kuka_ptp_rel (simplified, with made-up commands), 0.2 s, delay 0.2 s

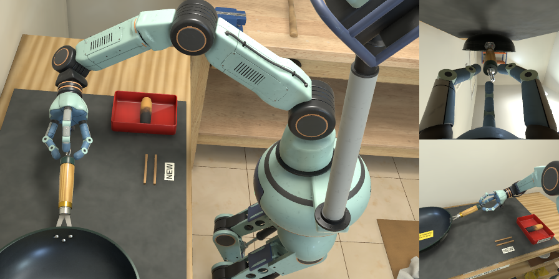R joints 5 45 73 71 92 169, 555 186 137, -14 96 -26, -89 -1 45, 35, tips 0 -25 147, 22 13 146, -22 13 147. Torso joints 248. Base. Camera 312 1032 1102, -7 -70 -72, -99 -4 13

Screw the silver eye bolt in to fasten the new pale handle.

PTP_REL {A1 -0.01, A2 -0.38, A3 0.64, A4 -0.24, A5 -0.42, A6 -23.08}
GRIP(35.2)
